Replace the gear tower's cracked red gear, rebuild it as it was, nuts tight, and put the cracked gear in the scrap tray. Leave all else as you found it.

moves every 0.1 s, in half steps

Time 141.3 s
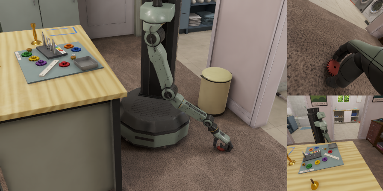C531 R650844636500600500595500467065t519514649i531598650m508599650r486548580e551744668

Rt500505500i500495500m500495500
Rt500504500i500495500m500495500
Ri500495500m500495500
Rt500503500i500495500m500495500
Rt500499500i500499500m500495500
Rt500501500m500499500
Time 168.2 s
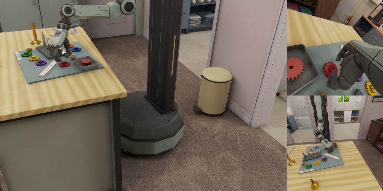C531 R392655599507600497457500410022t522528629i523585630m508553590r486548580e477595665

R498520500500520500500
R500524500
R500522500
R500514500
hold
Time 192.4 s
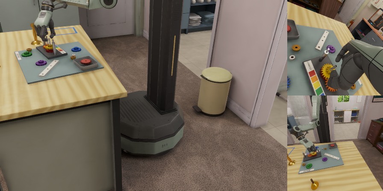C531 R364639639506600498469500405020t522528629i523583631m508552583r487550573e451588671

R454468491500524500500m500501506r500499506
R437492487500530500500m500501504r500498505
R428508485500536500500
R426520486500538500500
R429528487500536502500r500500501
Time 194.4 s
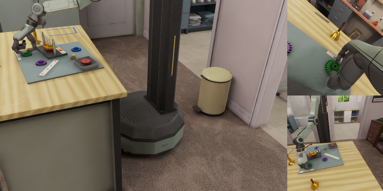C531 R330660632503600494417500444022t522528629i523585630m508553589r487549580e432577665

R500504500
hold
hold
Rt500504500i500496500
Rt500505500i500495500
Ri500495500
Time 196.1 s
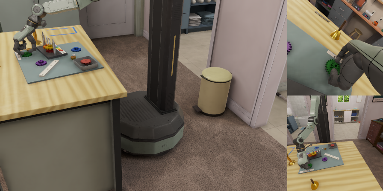C531 R330660632503600494417499444011t523534629i524576631m508552585r487549576e432576665

Rm500500496r500500497
Rt500509496m500500496r500501497
Rm500500496r500501497
R500496500
R500490500m500501497r500501497
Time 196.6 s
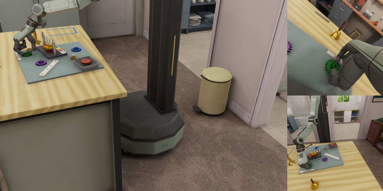C531 R330660632503600494417499444011t522534629i524576631m508552579r487550571e432577665

R502474501500494500500
R509454504500482500500
R517438510500474500500m500501498r500501498
R529432517500468498500
R543434522500464498500
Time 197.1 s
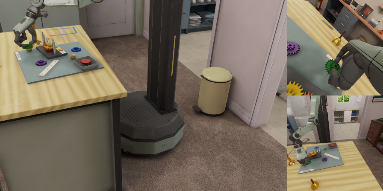C531 R334647634504600495428499430012t522534629i524576631m508554576r486551568e435579667

R552442526500464498500
R557450529501464498500
R562456532501464498500
R564468533500466498500
R564480533499468496500
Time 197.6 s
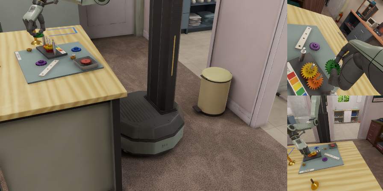C531 R350634642504600497455500411012t522534629i524576631m508554575r486551567e442583672

R551494528499472496500
R531508517500480498500
R514512507500490498500
R505508503501496498500
hold
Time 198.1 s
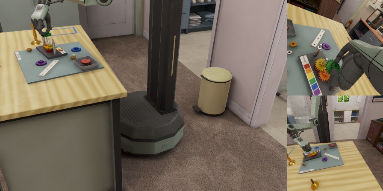C531 R358634646506600498469500405012t522534629i524576631m508554575r486551567e445585674

hold
R498502500500500498500
R496508501
R496514501
R500518502
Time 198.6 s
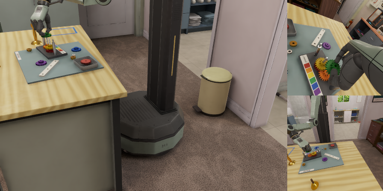C531 R357636647507600498470500405012t522534629i524576631m508554575r486551567e443584674

R502512501
R500504500
R500500500
hold
hold
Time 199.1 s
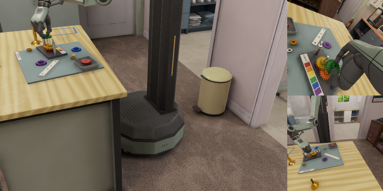C531 R358638647507600498470500405011t522534629i524576631m508554575r486551567e444584674

R500512500
R500526500
R502536500
R502542500
R502536500
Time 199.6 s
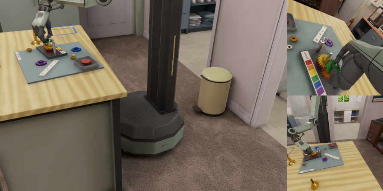C531 R358645647507600498470500405011t522534629i524576631m508554575r486551567e444584674

R502522500t502508496
R502510500
hold
hold
Rt501504499i501495498
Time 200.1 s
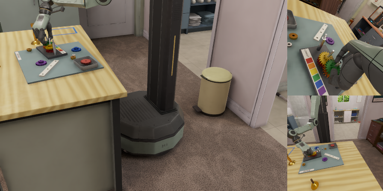C531 R358648647507600498470500405011t522534629i524576631m508554575r486551567e444584674

R502502500500498500500t499500500i500499500
R502500500t500499500i500501500
R500498500500500500500
R500486500500502500500t501498500i500502500
R500472500t500497500i499504500m500499502r500499502
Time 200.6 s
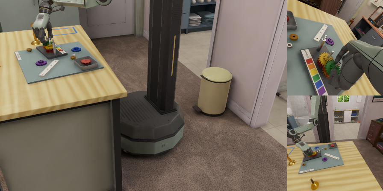C531 R358647647507600498470500405013t522533629i524577631m508554575r486551567e444584674

R500452500t500495500i499507500m500499507r500498506
R502440501t500494500i499507499m500500508
R519450503500504500500t500496499i499505499m500500507r500499507
R541472506500510500500t500499500m500500507r500499506
R566492510500516498500m500499506r500499506
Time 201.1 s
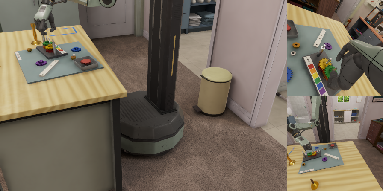C531 R362635647506600498466500406023t522527628i523585630m508553585r487549576e450587674

R586506513500518498500
R592518514500518500500
R590528512500520498500
R586538513500520498500
R580546513500518500500
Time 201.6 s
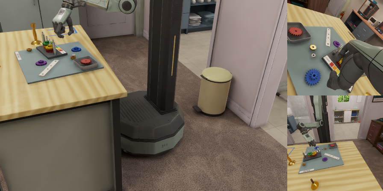C531 R386640651506600496449500414022t522527629i522585630m508552589r487548579e478595673

R568554510500518500500
R553556507500516498500m500500501
R530544505501512498500
R511530503502506500500
R502516501
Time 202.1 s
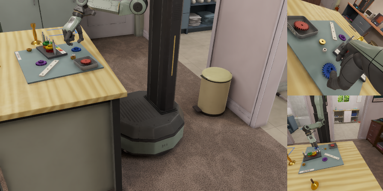C531 R398653653506600496439500421022t522528629i522585630m508552590r487548580e494596671

R500506500
R500500500500500500500
hold
R500502500
R500514500
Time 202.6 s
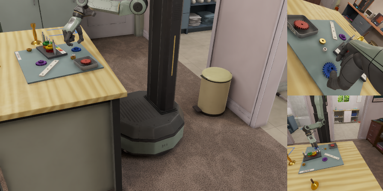C531 R398654653506600496439500421022t522528629i522585630m508552590r487548580e495596671

R502528500500498500500
R502530500
R500526500
R500514500
hold
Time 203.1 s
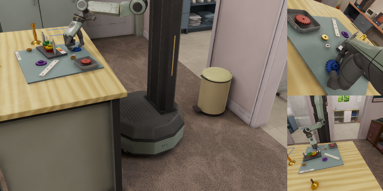C531 R398660653506600496439500421022t522528629i522585630m508552590r487548580e494596671

hold
Rt500502500i500498500
Rt500505499i501495500
hold
Rt500504500i501495500
Ri500495500
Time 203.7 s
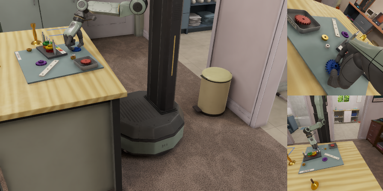C531 R398660653506600496439500421014t522533629i523579630m508552590r487548580e494596671

Ri500495500
Rt500502500i500495500
Rt500503500i501495500
Rt500499500i500499500
Rt500503498i500497498m500500498r500500499
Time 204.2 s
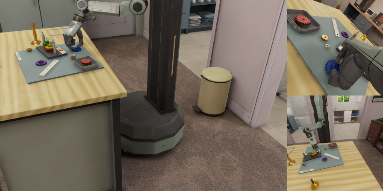C531 R398660653506600496439500421012t522533629i524575631m508552590r487548580e494596671

Rt501506497i501494497m500499496r500500496
Rt501509496i502492496
Rm500500496r500500496
Rt500509496i501490496m500500496r500500497
Ri501490496m500500496r500500497
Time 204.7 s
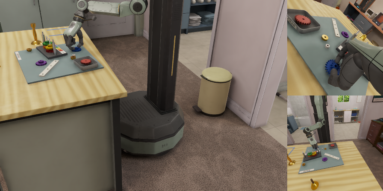C531 R398660653506600496439500421011t523534629i523576631m508552584r487548574e494596671

Rm500500496r500501497
Rm500500496r500501497
R500500500
R500494500m500500496r500501497
R498482500
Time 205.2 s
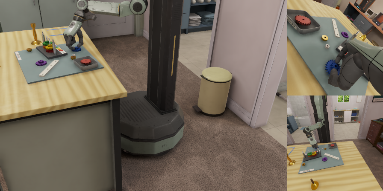C531 R398659653506600496439500421011t522534629i523576631m508552578r487550570e494596671

R493460498500494500500
R483442492500488500500m500502499r500501498
R465432484500484500500
R449432480500482500500
R436438475500482498500
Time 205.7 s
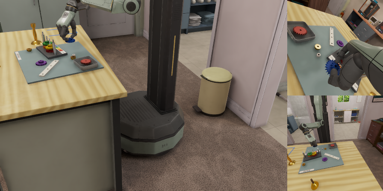C531 R389643649505600497450500413012t522534629i523576631m508554576r486551567e484596672

R431446470500482498500
R424454468500482500500
R422462468498482500500
R426474469498484500500
R433488472500486500500
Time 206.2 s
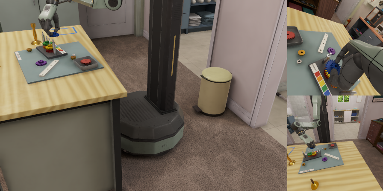C531 R369633641507600498465500406012t522534629i523576631m508554576r486551567e458590672

R454502481500490500500
R477510491499494502500
R493508498
hold
R500500500500500500500
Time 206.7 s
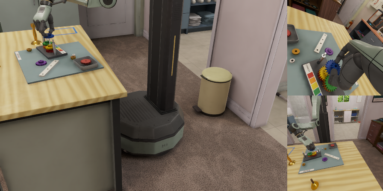C531 R364634639506600498469500405012t522534629i523576631m508554576r486551567e450587671

hold
hold
R500504500
R500510498
R500516498
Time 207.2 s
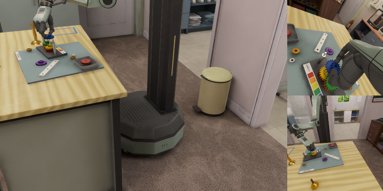C531 R364636638507600498469500405012t522534629i523576631m508554576r486551567e450587671

R498518500
R498512500
R500504500
hold
hold
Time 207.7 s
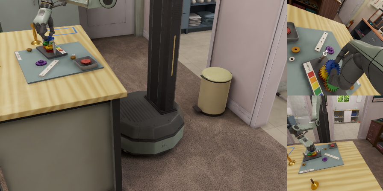C531 R364638638507600498469500405012t522534629i523576631m508554576r486551567e450587671

R500510500
R502520500
R502528500
R502530500
R502526500
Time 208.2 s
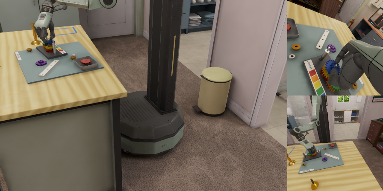C531 R364644638507600498469500405011t522534629i523576631m508554576r486551567e450588671

R500518500
R500508500
hold
hold
Rt500504499i501495498
R500502500500498500500t500500499i500499500
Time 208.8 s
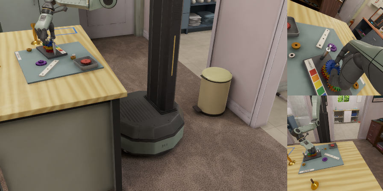C531 R364646638507600498470500405012t522534629i523576631m508554576r486551567e450588671

Rt500499500i500501500
R500498500500500500500
R500490500t500498500i500502500
R500480500t500498500i499504500m500499502r500499502
R500464500t500495500i499507500m500499506r500498506
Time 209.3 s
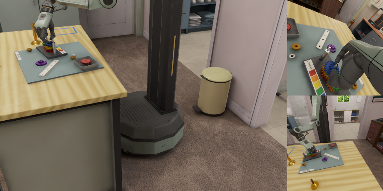C531 R364642638507600498470500405015t522532629i523579631m508553577r487550568e450588671

R499452496500502500500t500494500i499507500m500498509r500498509
R498452476500512500500t500496500m500499509r500498508
R495460454500520500500m500500507r500499506
R493474432500526500500i500501499
R491490414500532500500m500501502r500500502
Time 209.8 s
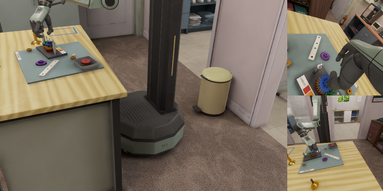C531 R363632627506600497454500411022t522527629i522585631m508552588r487548578e452588668

R491508407500534500500
R490522412500532500500m500500501
R492542420498532500500
R493560432499532502500r500500501
R495572454500530502500
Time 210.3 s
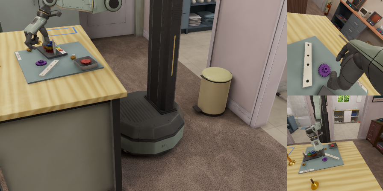C531 R360643605506600496429501429023t522527629i522585630m508553589r487548580e456589660

R497572472499528502500
R500558485499520502500
R501538498500512502500
R500518500500506502500
hold
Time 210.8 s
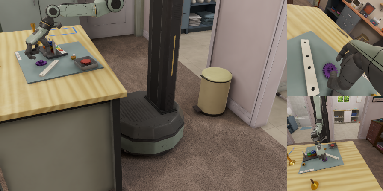C531 R360654602504600495420500440023t522527629i522585630m508552589r487548580e458590658

hold
hold
R501508504
R501516506
R501522504
R500524502500498500500
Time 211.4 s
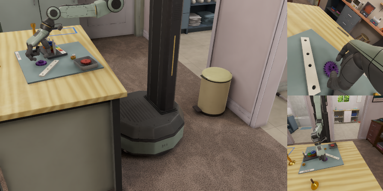C531 R360657603504600495420500440023t522527629i522585630m508552589r487548580e458590658

R500522500
R500514498
R500508498
R500502500
hold
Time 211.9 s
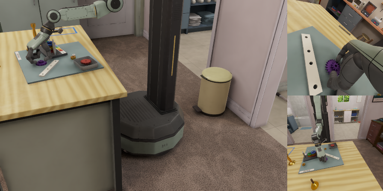C531 R360660603504600495421500439023t522527629i522585630m508552589r487548580e458590658

hold
Rt500502500i500499500
Rt500505499i500495500
hold
Rt500504500i500495500
Ri500495500
Ri500495500
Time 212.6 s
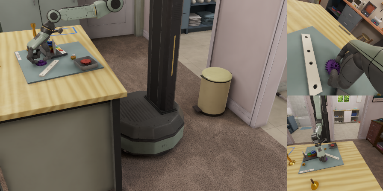C531 R360660603504600495421500439014t522532629i523579630m508552589r487548580e458590658

Rt500502500i500495500
Rt500503500i500495500
Rt500504500i500500501
Rt501502499i501497499m500500499r500500499
Rt501505497i501494497m500500496r500500497
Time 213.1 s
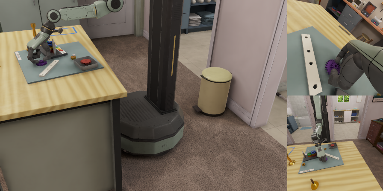C531 R360660603504600495421500439011t522534629i524576631m508553589r487548580e458590658

Rt501507496i502491495r500500496
Rm500500496
Rt500508497i501491496m500500496r500500496
Rt500505498i501493497m500500496
Rt500504499i501494498m500500496r500500497
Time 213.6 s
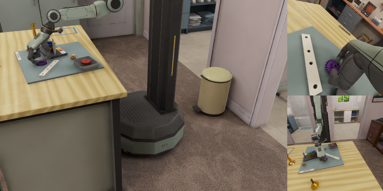C531 R360660603504600495421500439011t523534629i524576631m508553582r487548574e458590658

Rt500504498m500500496r500501497
R500500500m500500496r500501497
R500494500r500501497
R500482500m500501498r500501498
R500454502
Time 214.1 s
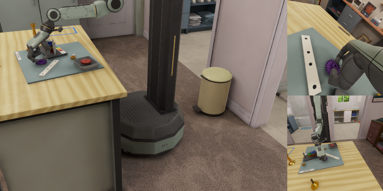C531 R360657603504600495421500439011t522534629i524576631m508553577r487550570e458590658

R500430508r500502499
R499414521r500502499
R498410533t500505498i501493497m500500499r500501498
R496416550t500506497i501492496
R496426567500500498500t500507497i501491496r500500499
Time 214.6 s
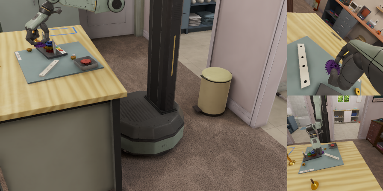C531 R360634612504600495421499439011t522534629i524576631m508554576r487551568e460591661

R496442582t500508496i501490495
R494460592t501509496
R494480600
R494496600
R496516592t500509496
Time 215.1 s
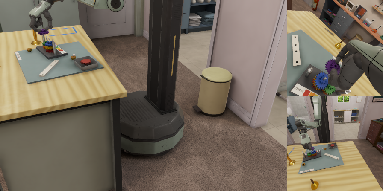C531 R358627637504600494421499439011t523534629i523576631m508554576r487551567e460591669

R497530579502502500500
R499534552
R498528525
R498516509t501508497i502491496
Rt500505498i501493497m500501499
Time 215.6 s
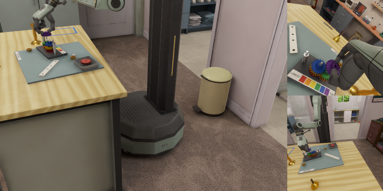C531 R358634647504600494420500440011t522534629i524576631m508554576r487551567e461592672

Rt500504498i501494497
Rm500500501
hold
R500504500r500500501
R500508500
R500514500
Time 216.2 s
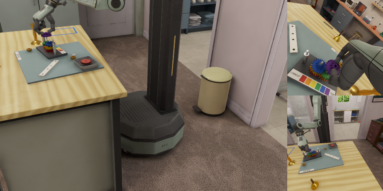C531 R358635647504600495420500440012t522534629i523576631m508554577r487551568e462592672

R500516500
R500512500
hold
hold
hold
R502512500
